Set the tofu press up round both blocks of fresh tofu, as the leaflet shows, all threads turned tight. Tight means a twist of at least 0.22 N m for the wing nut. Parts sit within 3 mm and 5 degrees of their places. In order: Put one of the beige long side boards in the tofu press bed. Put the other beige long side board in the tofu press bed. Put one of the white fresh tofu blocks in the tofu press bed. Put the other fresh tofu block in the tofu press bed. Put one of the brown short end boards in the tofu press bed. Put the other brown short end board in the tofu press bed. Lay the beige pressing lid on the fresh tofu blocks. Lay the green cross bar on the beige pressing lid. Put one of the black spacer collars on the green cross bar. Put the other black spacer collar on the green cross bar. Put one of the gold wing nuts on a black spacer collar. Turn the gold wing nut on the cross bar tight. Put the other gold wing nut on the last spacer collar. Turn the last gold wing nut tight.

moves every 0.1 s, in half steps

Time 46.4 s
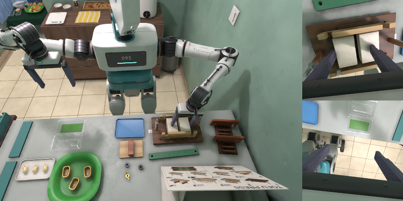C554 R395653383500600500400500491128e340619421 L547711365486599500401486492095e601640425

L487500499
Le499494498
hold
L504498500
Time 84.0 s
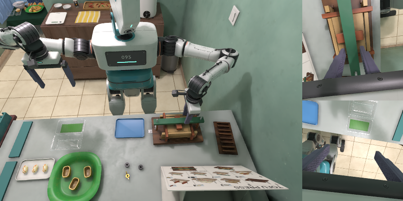C554 R395653383500600500400500491128e340618421 L550693366500600500492500600041e600639421

L477420523e493466494
L474416529
L471414533
L469414533
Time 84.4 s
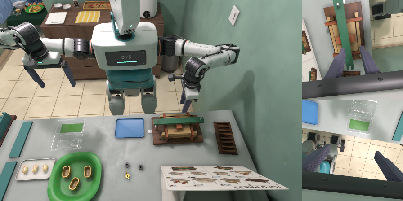C554 R395653383500600500400500491128e340618421 L544675372500600499493501600041e598632420

L469416533e484450494
L469418533e482434504
L471424533e482436508
L476438526e484448507
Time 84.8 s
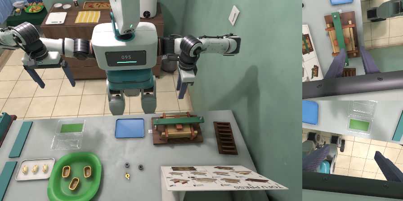C554 R395653383500600500400500491128e340618421 L537658379500600499492501600041e594620420

R500500500 L484454518e486460508
L491474509e492476506
hold
L500500500
hold
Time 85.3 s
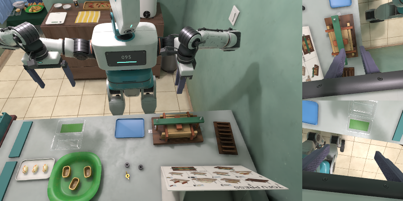C554 R395653383500600500400500491128e340618421 L536653381500600500492500600041e593614421

hold
B499500506
B499500516
B500500528
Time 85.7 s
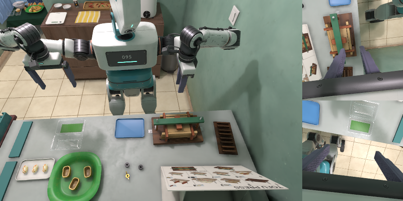C554 R398653381500600500401500487128e340618419 L538653384500600500489500599041e593614424

R502500499 B501500538
B500500548
R502500499 L501500502 B500500557
B500500564
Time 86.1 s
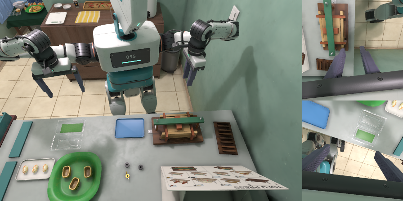C554 R411653371500600500404500472128e348618401 L549653395500600500474500597041e597614442

B500500570
B500500575
L501500502 B500500577
B500500578
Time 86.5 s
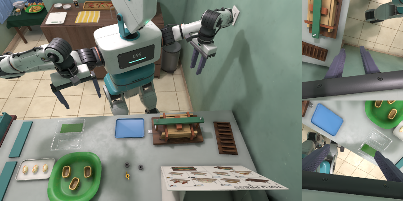C554 R433653360500600500413500451128e364618376 L562653416500600500453500588041e598614471

B500500577
B500500574
B500500569
R500500500 B500500564
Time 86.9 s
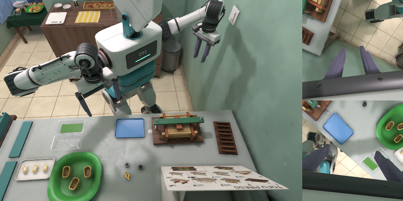C554 R456653355500600500426500433128e385618355 L570653437500600500435500576041e592614500

B500500557
B500500548
L499500498 B500500538
B500500527
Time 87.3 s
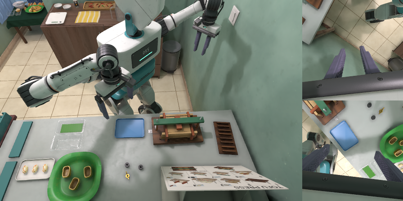C554 R470653354500600500435500424128e402618343 L572653451500600500425500566041e585614518

R497500499 B500500516
L501500497
hold
hold
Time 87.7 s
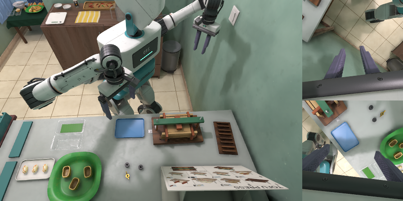C554 R472653354500600500437500423128e405618342 L572653453500600500424500565041e583614521

hold
R501528482500500500460
R503558462500500500460
R503580448500500500460
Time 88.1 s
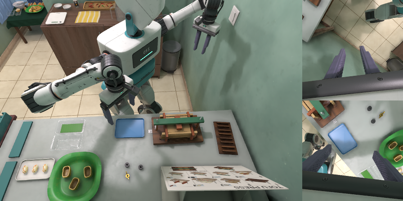C554 R472661348500600500437500422107e404622340 L572653453500600500424500565041e583614521

R503588444500500500460
R503592442500500500460
R504592439499502498460
R504592439497502499460
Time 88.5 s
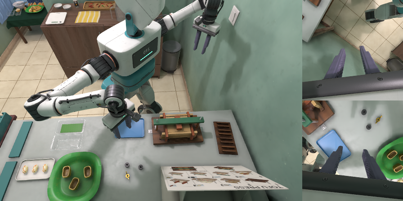C554 R473681336500600501436501423045e401633339 L572653453500600500424500565041e583614521

R504594439497500499478
R504594439
R504592439
R504590439
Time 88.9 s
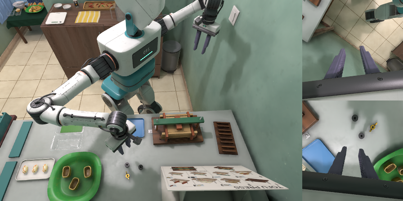C554 R474702323500600501436500423034e400639339 L572653453500600500424500565041e583614521

R504586441
R505570452e515512489
R503554463e514510492
R502530479
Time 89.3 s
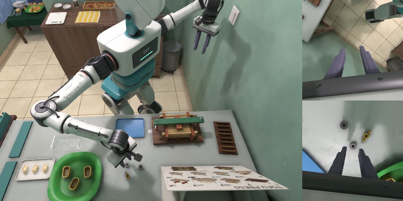C554 R474716314500600501436500423034e403641337 L572653453500600500424500565041e583614521

hold
R502498499500502500500
hold
hold
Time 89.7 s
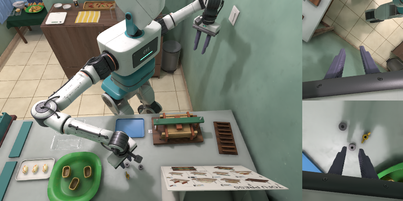C554 R474716313500600500436500423034e404641337 L572653453500600500424500565041e583614521

R503526501e502514499 Le498508496
R503550503
R503554501498500501500
R500542500
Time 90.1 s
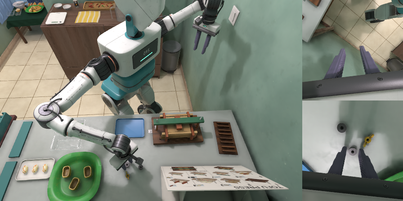C554 R475726313499600500436499423034e405643336 L572653453500600500424500565041e583615521

R498526501
R500508500
hold
R500500500500500500466
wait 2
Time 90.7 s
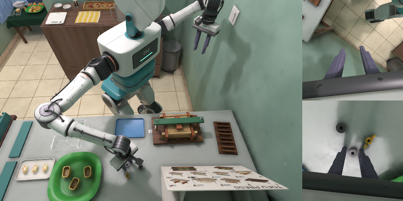C554 R475728313500600500436499423034e405643336 L572653453500600500424500565041e583615521

hold
hold
hold
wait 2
R503472501
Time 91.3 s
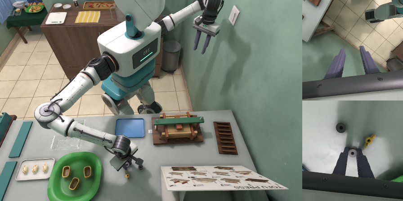C554 R475728313500600500436499423023e405643336 L572653453500600500424500565041e583615521

R504444505
R515424519
R531420535500500500500
R544428550
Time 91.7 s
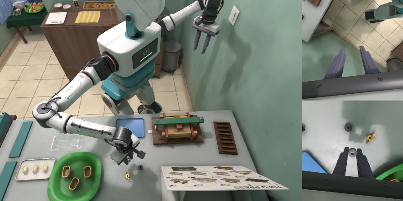C554 R478713317500600499436499423023e405641336 L572653453500600500424500565041e583615521

R554442562e536464486
R559452570
R564458575
R565462576
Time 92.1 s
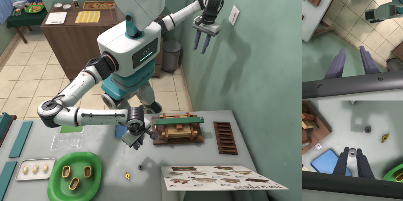C554 R491701332500600499436499423023e416633333 L572653453500600500424500565041e583615521

R564464575e567456492
R564464575
R564462575
R563464573
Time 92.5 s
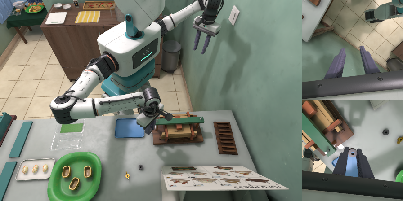C554 R505693349499600499436499423023e432624332 L572653453500600500424500565041e583615521

R559470568
R547484558e559470511
R537496543
R521500522
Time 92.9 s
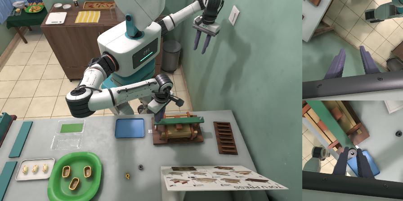C554 R515689361499600499436499423023e446617334 L572653453500600500424500565041e583615521

hold
R500500500
hold
R498500501
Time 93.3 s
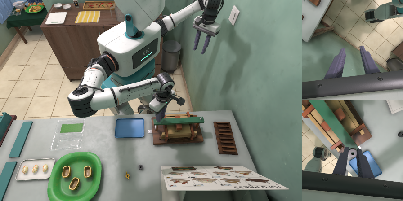C554 R516689362500600499436500423023e447617334 L572653453500600500424500565041e583615521

R493504499
R487506499
R483508501502500499500
R485508500
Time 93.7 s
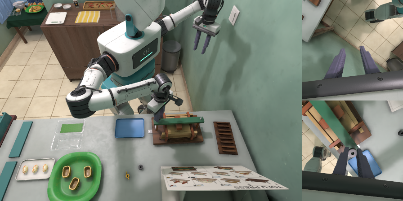C554 R514690362500600500436500423023e444618333 L572653453500600500424500565041e583615521

R491510500
R498510501
R500510500
R500510500
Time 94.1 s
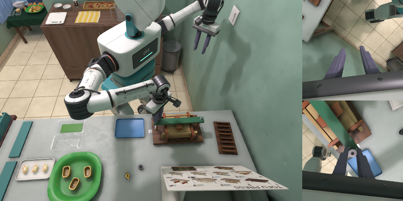C554 R513693362500600500436500423023e443619333 L572653453500600500424500565041e583615521

R500514500
R500520500
R500522500
R500518500
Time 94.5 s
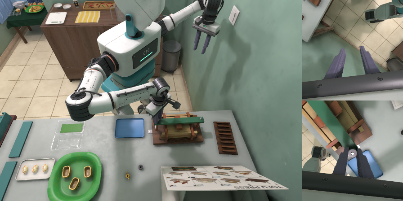C554 R513696362500600500436500423023e444621332 L572653453500600500424500565041e583615521

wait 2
R500500500
hold
R499500498500500500511
hold
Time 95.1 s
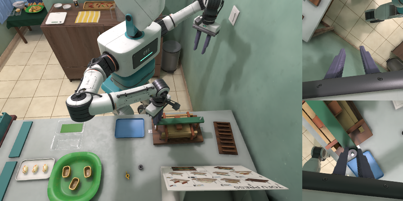C554 R513698362500600500436500423023e444622332 L572653453500600500424500565041e583615521

R500500500
hold
R500496500
R500474500
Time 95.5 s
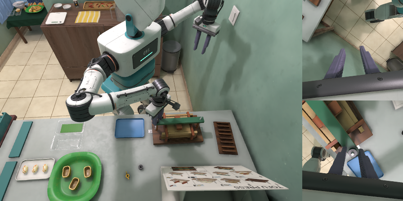C554 R512697362500600500436500423034e444622332 L572653453500600500424500565041e583615521

R498452495e491478509
R489446474
R480454450
R470486428
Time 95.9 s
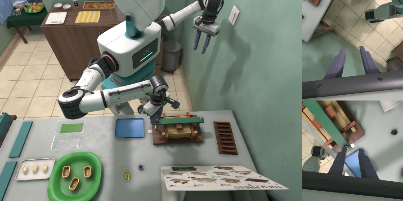C554 R510687357500600500436501423034e438619333 L572653453500600500424500565041e583615521

R467518416
R466536414
R464542415e457530497
R464542415e462526499
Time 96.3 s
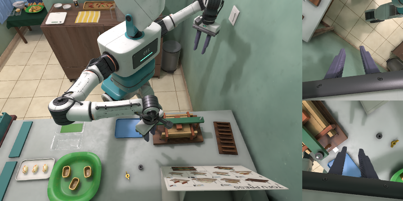C554 R502694336500600501436501423034e428626332 L572653453500600500424500565041e583615521

R466542414e467526499
R467544416
R469548420
R471556430
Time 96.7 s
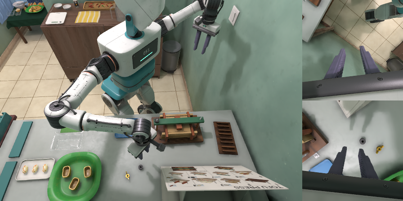C554 R495704318500600501436501423034e421632331 L572653453500600500424500565041e583615521

R477562443
R486558463
R494548481
R497528493
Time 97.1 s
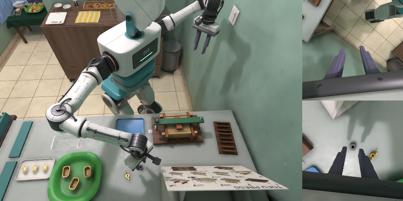C554 R492716311500600501436500423034e421637331 L572653453500600500424500565041e583615521

hold
hold
hold
R504526498
